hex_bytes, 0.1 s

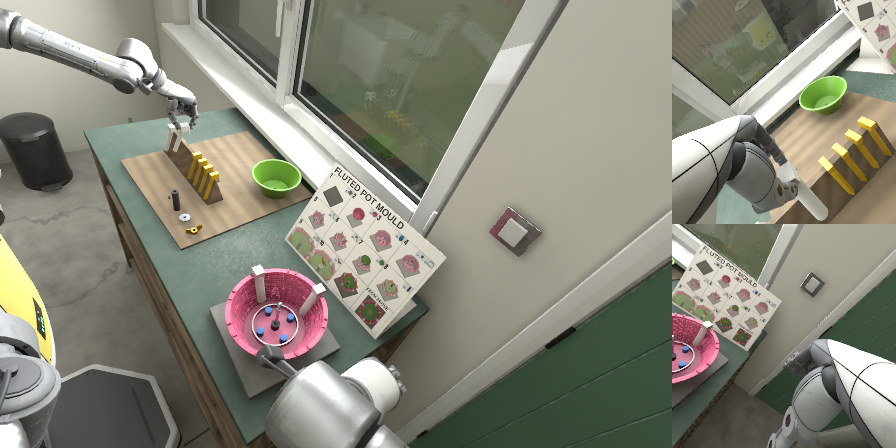R 135 534 172, 0 100 0, 79 0 62, 104, tips 9 -10 133, 25 112 135, 6 113 135, -11 113 131. L -346 673 1014, 0 100 0, -86 0 -51, 10, tips 16 -33 134, 17 -69 135, 7 -48 68, -11 -46 60. Base. Camera 867, 15 70 70, 98 -22 0

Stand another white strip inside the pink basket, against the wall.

8008008008008008000008008008008008008008008008008008008009567DA7D38117F68A1FFF800800800800800800800800800800800800800800800
